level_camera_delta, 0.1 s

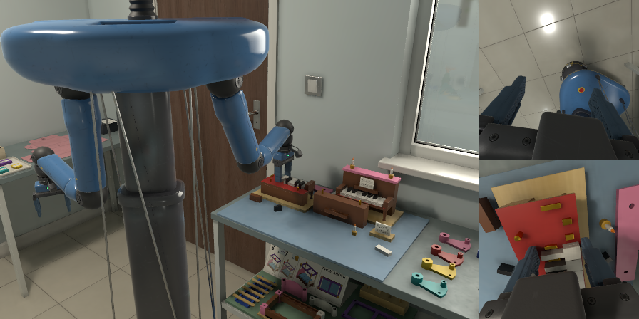R 182 737 1664, 0 100 0, 64 0 77, 62. L -725 753 1406, 0 100 0, 92 0 38, 94. Base. Camera 1563, 0 37 93, 100 1 0

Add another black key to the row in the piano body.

R503481501500502500500 L500500500 B500500500
